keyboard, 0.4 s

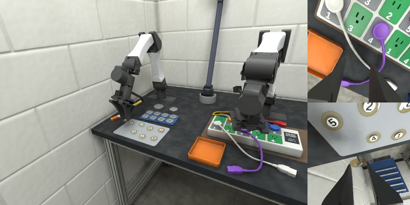R -162 388 715, -27 83 -50, 84 -5 -54, 31. L 293 360 534, -3 99 11, 97 5 -23, 48. Camera 455, -3 40 91, 100 7 0

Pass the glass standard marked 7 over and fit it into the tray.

R> d66 r27 s7 k8 e6 l6 x1 L> a59 r2 w29 i3 q15 j3
